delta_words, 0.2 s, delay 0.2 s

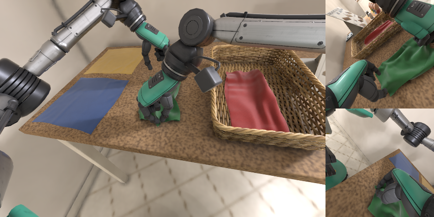R -48 280 217, 2 100 -1, -99 2 -12, 0, tips 14 41 123, 17 55 124, 7 45 63, -10 43 56, -22 42 51. L -51 245 422, -11 99 3, -97 -11 21, 27, tips 15 -18 124, 15 -76 125, 6 -44 74, -10 -40 66, -21 -39 60. Base. Head 22 28. Camera 1095, -10 74 67, 99 14 0

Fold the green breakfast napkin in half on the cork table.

R left 18 up 11 away 1 cw 4 tipleft 1t502506498i501494498m500500500r500500500l500500500 L left 9 down 16 near 3 tipaway 1 tipleft 3 close 1t500500500i500500500m500500499r500500500l500500500 B500500500
